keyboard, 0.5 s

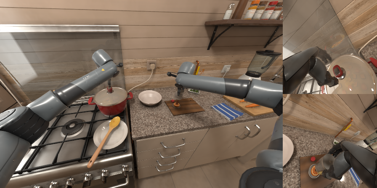R 281 366 577, 1 100 1, 55 -2 84, 49, tips 17 12 124, 26 78 125, 6 77 125, -14 42 56. L -228 295 586, -6 99 10, 44 12 -89, 62, tips 17 -7 124, 27 -86 125, 6 -86 125, -16 -86 121. Base. Head -15 34. Camera 521, 0 56 83, 100 0 0

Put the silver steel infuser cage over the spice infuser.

R> d4 f26 x15
